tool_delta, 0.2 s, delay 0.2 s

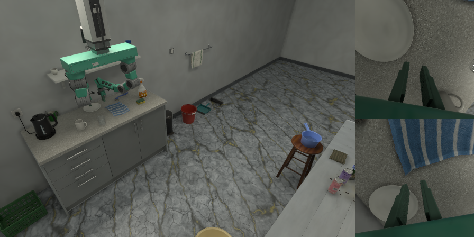R -865 1299 2171, 4 100 -4, 63 -5 -78, 25. L -994 1298 2069, 4 100 -3, 62 -5 -78, 24. Base. Camera 1411, 0 58 81, 100 1 0

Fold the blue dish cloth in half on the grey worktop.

R501500500 L501500500 B492398476
